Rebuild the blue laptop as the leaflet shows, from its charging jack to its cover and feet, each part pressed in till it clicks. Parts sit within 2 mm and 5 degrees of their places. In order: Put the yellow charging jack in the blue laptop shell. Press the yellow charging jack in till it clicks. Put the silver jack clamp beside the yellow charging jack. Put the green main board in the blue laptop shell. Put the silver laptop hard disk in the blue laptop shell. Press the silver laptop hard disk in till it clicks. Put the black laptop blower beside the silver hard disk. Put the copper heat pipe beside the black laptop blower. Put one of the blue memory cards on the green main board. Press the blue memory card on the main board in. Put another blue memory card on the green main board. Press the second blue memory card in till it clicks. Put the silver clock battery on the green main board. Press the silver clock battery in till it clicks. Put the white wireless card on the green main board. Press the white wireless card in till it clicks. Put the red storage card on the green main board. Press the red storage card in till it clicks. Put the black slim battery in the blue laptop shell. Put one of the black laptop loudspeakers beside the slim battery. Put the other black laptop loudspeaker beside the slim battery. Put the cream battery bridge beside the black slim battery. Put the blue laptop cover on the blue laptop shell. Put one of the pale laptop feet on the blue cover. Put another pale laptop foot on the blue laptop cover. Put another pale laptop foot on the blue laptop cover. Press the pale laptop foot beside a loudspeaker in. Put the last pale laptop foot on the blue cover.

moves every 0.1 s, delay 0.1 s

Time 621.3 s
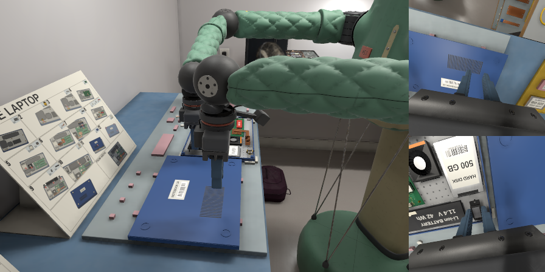C526 R494609450500600500487500401021e527528571 L508591376500600500487500401026e626528329

R501502501
R500506501
R500507502e500506492
R501505501e500505492
R501502501e500506493
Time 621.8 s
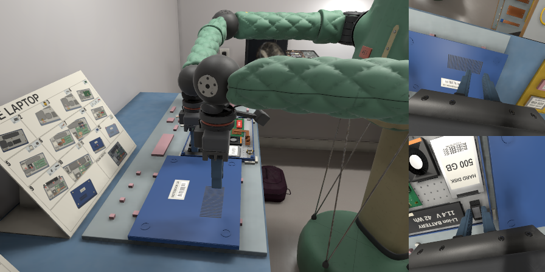C526 R494612450500600500487500401021e527528570 L508592376500600500487500401026e626529329

Re500506493
hold
hold
hold
